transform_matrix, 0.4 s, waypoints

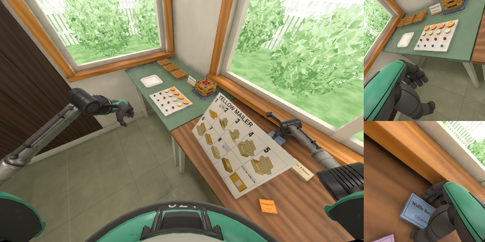R 506 -588 794, -1 -1 -100, 52 -85 0, 72, tips 15 3 124, 21 90 126, 4 90 125, -13 91 122, -28 93 108. L 458 248 1009, 0 -1 -100, -99 14 0, 42, tips 15 -18 124, 21 -75 125, 4 -75 126, -12 -75 121, -28 -78 110. Base. Head 0 48. Camera 88 0 1430, 65 0 -76, 0 -100 0
right matrix: 0.852 0.524 -0.014 0.506 0.524 -0.852 -0.007 -0.588 -0.016 -0.001 -1.000 0.794; gripper: 0.072; thumb: 0.015 0.003 0.124; index: 0.021 0.090 0.126; middle: 0.004 0.090 0.125; ring: -0.013 0.091 0.122; little: -0.028 0.093 0.108
left matrix: -0.138 -0.990 -0.003 0.458 -0.990 0.138 -0.006 0.248 0.006 0.002 -1.000 1.009; gripper: 0.042; thumb: 0.015 -0.018 0.124; index: 0.021 -0.075 0.125; middle: 0.004 -0.075 0.126; ring: -0.012 -0.075 0.121; little: -0.028 -0.078 0.110
base: 0.000 0.000 0.000
head: -0.001 0.839

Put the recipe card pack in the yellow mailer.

right matrix: 0.852 0.524 -0.015 0.505 0.524 -0.852 -0.008 -0.587 -0.017 0.000 -1.000 0.792; gripper: 0.070; thumb: 0.015 0.006 0.124; index: 0.021 0.090 0.125; middle: 0.004 0.087 0.125; ring: -0.013 0.088 0.122; little: -0.028 0.090 0.109
left matrix: -0.138 -0.990 -0.004 0.458 -0.990 0.138 -0.006 0.248 0.006 0.003 -1.000 1.009; ring: -0.012 -0.076 0.121
head: -0.003 0.839
